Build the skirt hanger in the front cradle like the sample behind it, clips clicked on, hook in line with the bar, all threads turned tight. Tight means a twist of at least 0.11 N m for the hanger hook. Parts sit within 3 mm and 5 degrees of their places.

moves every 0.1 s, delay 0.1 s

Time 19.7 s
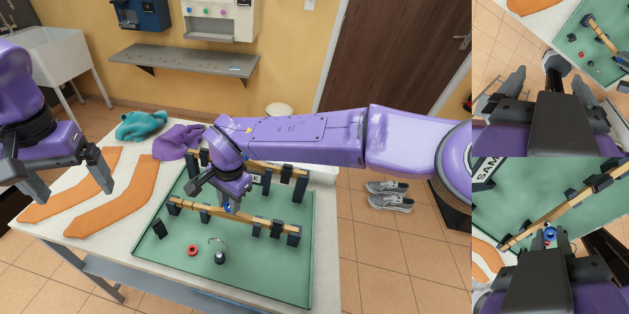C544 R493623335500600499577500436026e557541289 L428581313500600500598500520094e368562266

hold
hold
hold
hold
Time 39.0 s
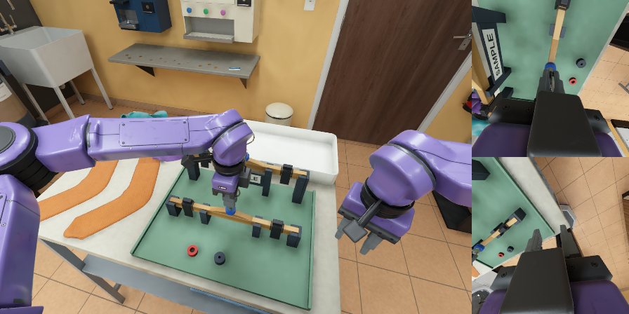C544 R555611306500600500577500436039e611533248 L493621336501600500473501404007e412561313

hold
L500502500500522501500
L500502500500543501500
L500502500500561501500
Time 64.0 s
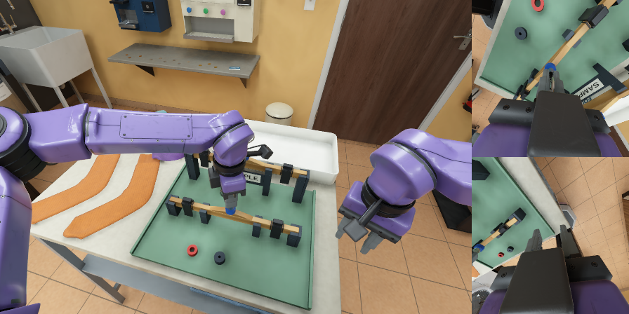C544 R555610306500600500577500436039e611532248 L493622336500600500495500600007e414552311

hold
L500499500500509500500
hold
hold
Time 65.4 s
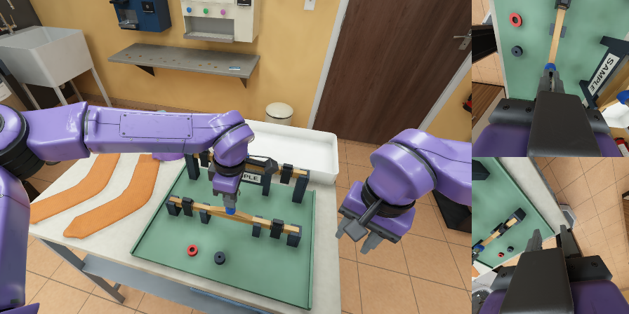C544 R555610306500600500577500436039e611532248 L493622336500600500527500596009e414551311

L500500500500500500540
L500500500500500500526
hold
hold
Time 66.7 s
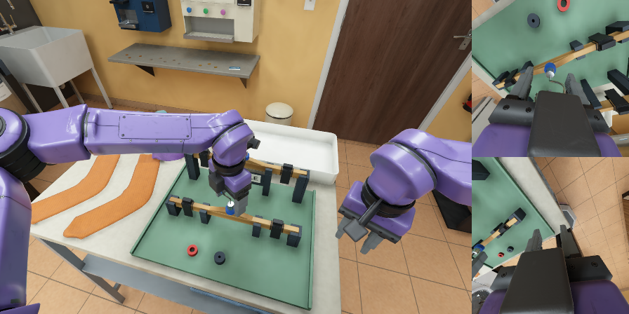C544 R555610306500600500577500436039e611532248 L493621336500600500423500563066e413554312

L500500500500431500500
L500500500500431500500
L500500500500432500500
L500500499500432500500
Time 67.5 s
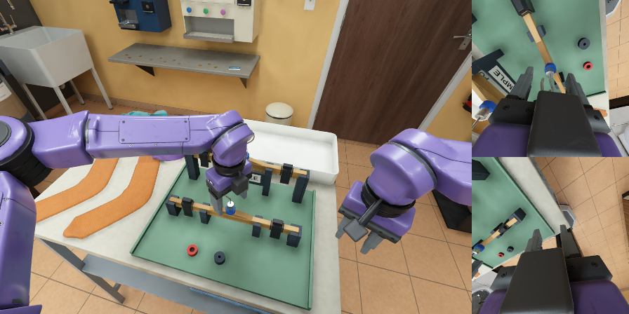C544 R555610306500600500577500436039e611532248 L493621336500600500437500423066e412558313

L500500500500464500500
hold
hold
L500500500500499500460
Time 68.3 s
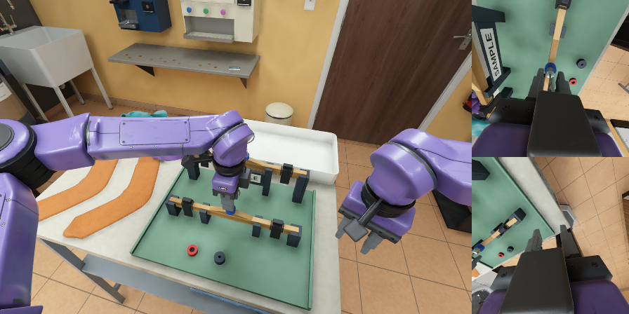C544 R555610306500600500577500436039e611532248 L493621336500600500474500404012e412559313

hold
hold
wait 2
L500500500500522500500
L500500500500544500500
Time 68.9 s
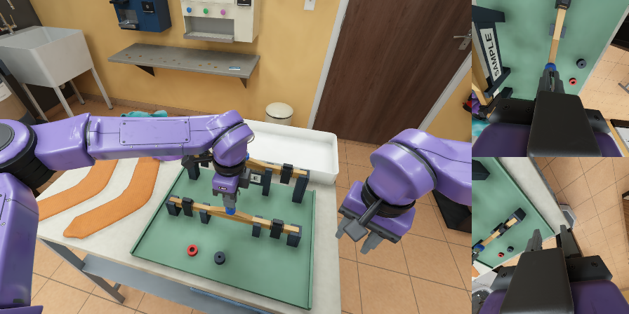C544 R555610306500600500577500436039e611532248 L493621336500600500469500405007e412559313

L500500500500561500500
L500500500500567500500
L500500500500568500500
L500500500500568500500
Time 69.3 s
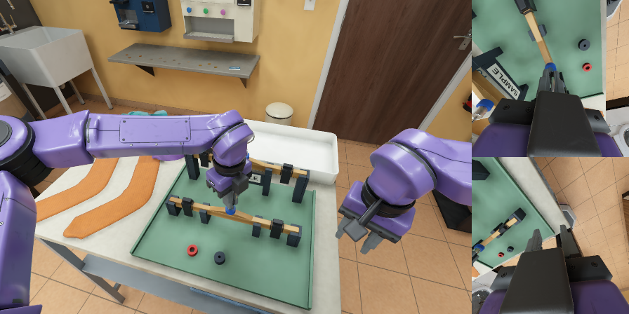C544 R555610306500600500577500436039e611532248 L493622336500600500414500449007e413557312

L500500500500568500500
L500500500500568500500
L500500500500569500500
L500500500500569500500
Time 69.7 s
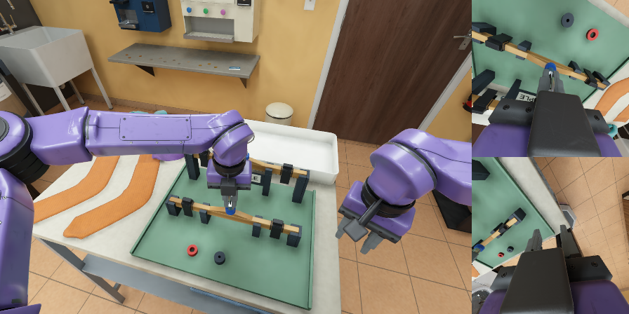C544 R555610306500600500577500436039e611532248 L493622336500600500403500525007e414554312

L500500500500568500500
L500500499500568500500e500497499
L500500499500568500500
L500500500500569500500
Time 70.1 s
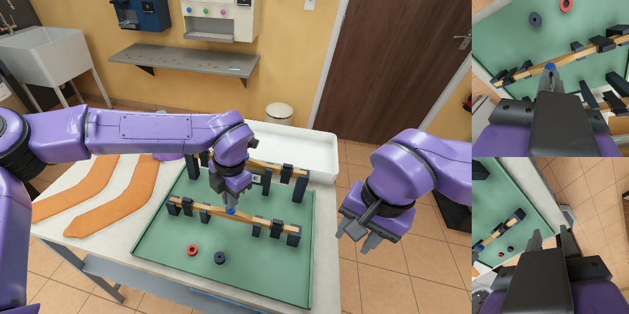C544 R555610306500600500577500436039e611532248 L493622336500600500449500586007e414553312

L500500500500569500500
L500500500500565500500
L500500500500546500500
L500500500500525500500
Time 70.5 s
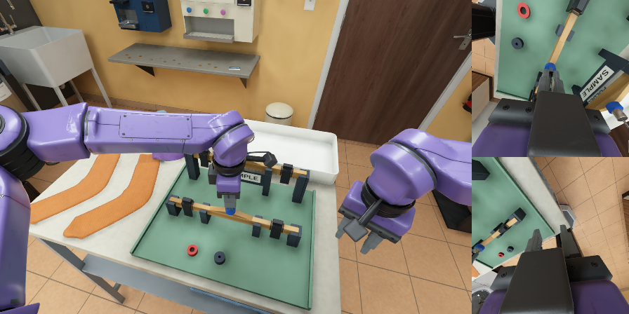C544 R555610306500600500577500436039e611532248 L493622336500600500519500598007e414552311

hold
L499500500500503500500
hold
hold
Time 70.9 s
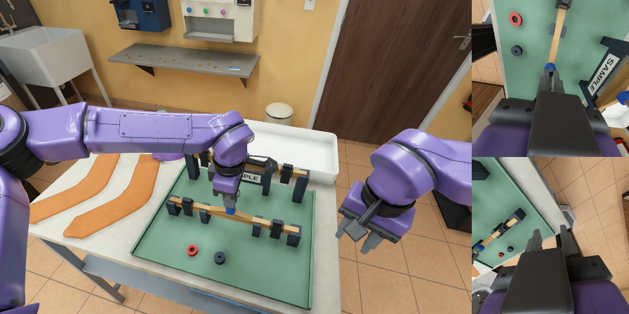C544 R555610306500600500577500436039e611532248 L493622336500600500526500597007e414551311

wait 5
L500500500500501500500
L500500500500502500500
hold
hold
hold
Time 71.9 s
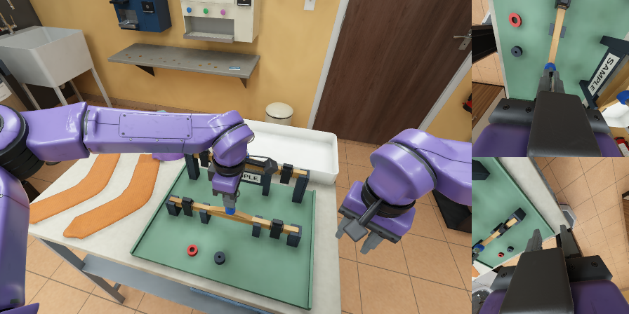C544 R555610306500600500577500436039e611532248 L493622336500600500527500596007e414551311

L500500500500501500533
hold
hold
hold
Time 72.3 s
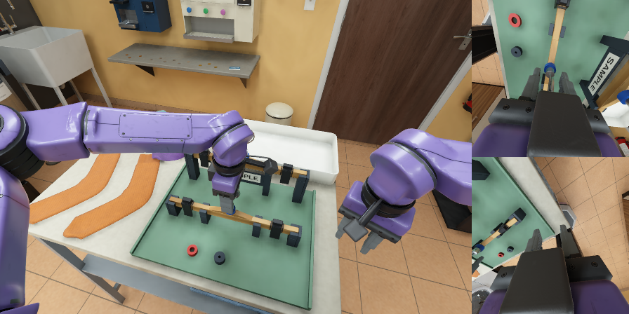C544 R555610306500600500577500436039e611532248 L493622336500600500528500596040e414551311

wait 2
L499486499
L499471499
L498454500
L495446499
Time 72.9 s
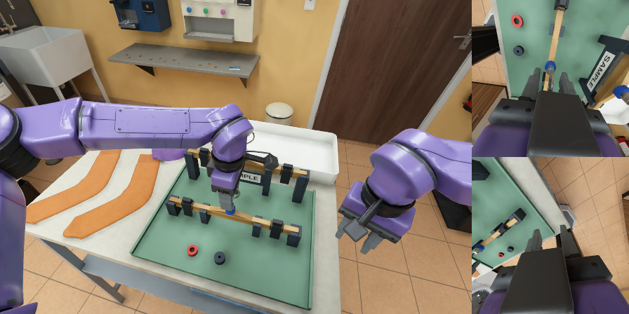C544 R555610306500600500577500436039e611532248 L493614336500600500528500596040e414548309

L485445498
L474450496
L460460495
L450470494
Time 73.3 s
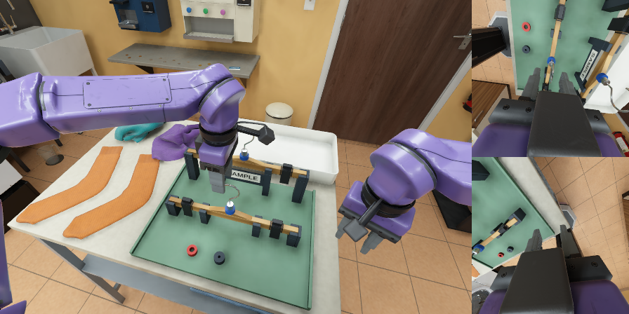C544 R555610306500600500577500436039e611533248 L486597335500600500528499596040e407542303

L446478494
L447483494499500501500
L455487494
L466491495
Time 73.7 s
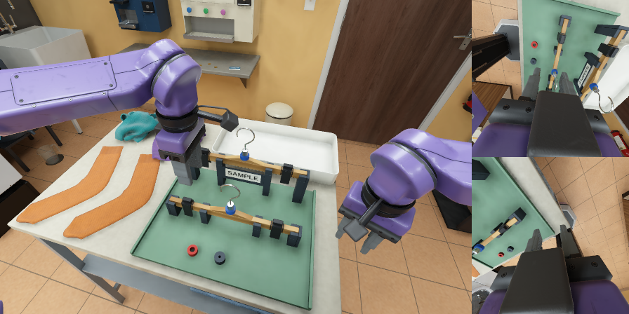C544 R555610306500600500577500436039e612533248 L469590333501600500528500596040e394542294

L480495497
hold
hold
L499500500
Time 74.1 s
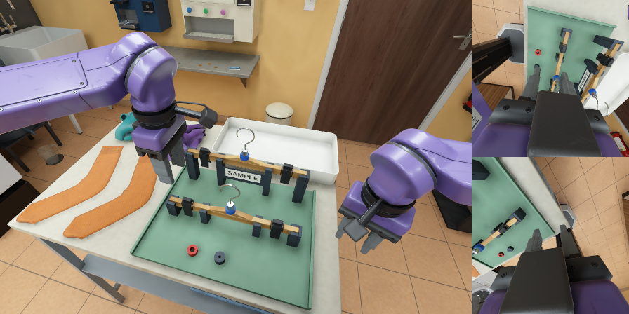C544 R555610306500600500577500436039e611533248 L464589333500600500528500596040e391542292

hold
hold
L500500500
hold
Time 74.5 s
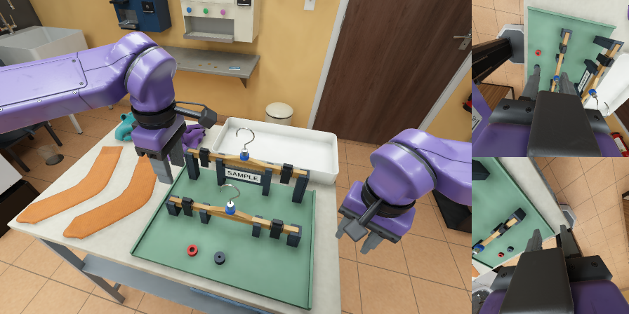C544 R555610306500600500577500436039e611532248 L463589333500600500528500596040e391542291

hold
hold
hold
hold
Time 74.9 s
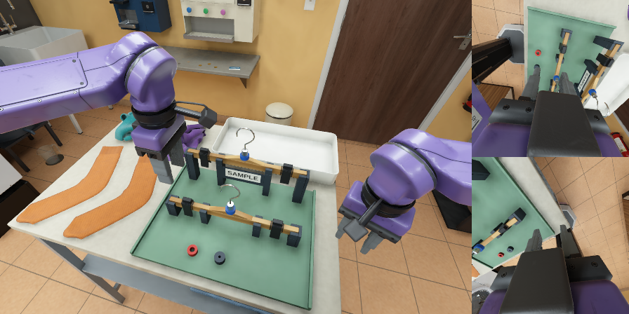C544 R555610306500600500577500436039e611532248 L463589333500600500528500596040e391542292

done
